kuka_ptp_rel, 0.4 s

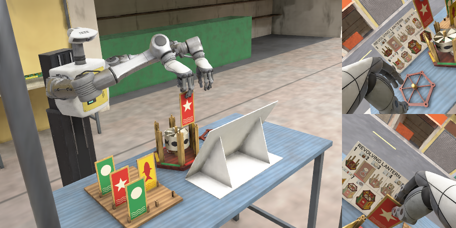R joints 92 47 -60 83 58 -92 69, 802 -195 331, 8 -1 -100, 95 -31 8, 0, tips 17 40 134, 25 57 135, 7 55 135, -11 41 66. L joints 87 62 -65 99 87 -64 24, 725 180 252, 0 0 -100, -82 57 0, 40, tips 14 -23 134, 26 -78 135, 7 -79 135, -11 -43 71. Torso joints 590. Base. Camera 1341 -1319 728, -45 82 -36, 89 46 -7

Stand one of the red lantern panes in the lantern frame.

R: PTP_REL {A1 -1.14, A2 -0.03, A3 -0.13, A4 1.15, A5 -0.80, A6 0.29, A7 0.98}
L: PTP_REL {A1 -0.06, A2 0.12, A3 0.04, A4 0.09, A5 0.03, A6 0.05, A7 -0.03}
L: GRIP(39.8)
